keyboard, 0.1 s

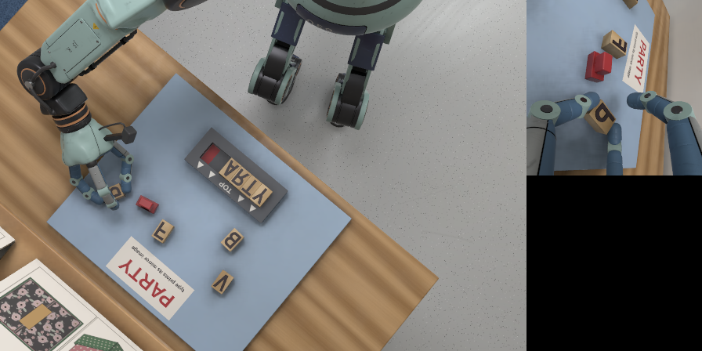R -271 1339 121, 30 59 -75, -69 -41 -60, 39, tips 0 -28 147, 22 13 146, -25 15 147. Base. Camera 1386, 0 99 12, 100 0 0

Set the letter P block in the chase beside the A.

> d1 r6 e1 x14 thumb 0 1 0 index -1 -1 0
